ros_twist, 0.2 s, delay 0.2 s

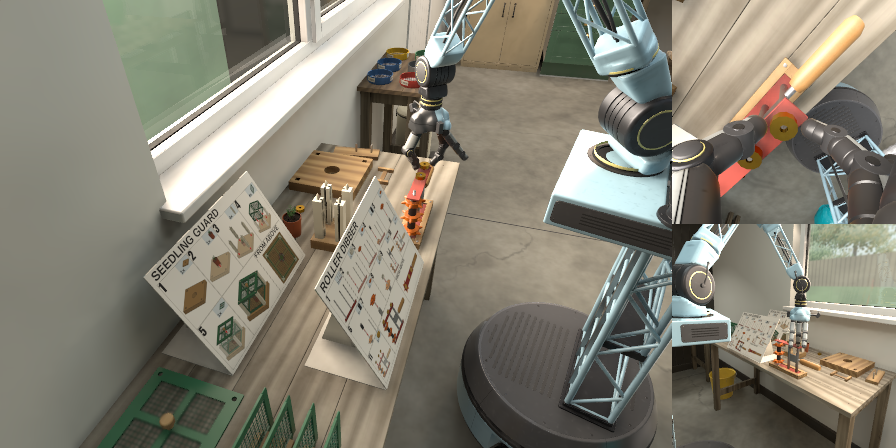R 550 1 189, 0 0 -100, -61 -79 0, 35, tips 0 -30 176, 30 125 157, 0 28 178, -30 117 164. Camera 125 1133 877, 44 -66 -61, -84 -54 -3

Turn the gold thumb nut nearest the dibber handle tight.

twist: {linear: {x: 0.000, y: 0.001, z: 0.002}, angular: {x: 0.00, y: 0.00, z: 2.01}}
gripper: {position: 0.035}
thumb: {thumb_x: 0.000, thumb_y: 0.000, thumb_z: 0.000}
index: {index_x: 0.000, index_y: 0.000, index_z: 0.000}
middle: {middle_x: 0.000, middle_y: 0.000, middle_z: 0.000}
ring: {ring_x: 0.000, ring_y: 0.016, ring_z: -0.018}
